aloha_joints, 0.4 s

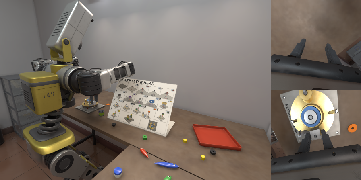R joints 96 -6 -103 96 -87 66 7, 305 145 65, -1 17 -98, 100 7 0, 31. L joints 118 85 -112 90 -88 95 -147, 379 514 146, 0 0 -100, -48 88 0, 58. Torso joints 362. Base. Camera -273 -723 453, 75 60 -28, 63 -78 1
[2.053, 1.486, -1.963, 1.570, -1.529, 1.661, -2.564, 0.53, 1.671, -0.112, -1.802, 1.674, -1.516, 1.146, 0.130, 0.28, 0.362, 0.000, 0.000, 0.000]

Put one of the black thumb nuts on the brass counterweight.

[2.051, 1.493, -1.955, 1.618, -1.528, 1.665, -2.488, 0.36, 1.688, -0.107, -1.781, 1.680, -1.497, 1.162, 0.126, 0.29, 0.362, 0.000, 0.000, 0.000]
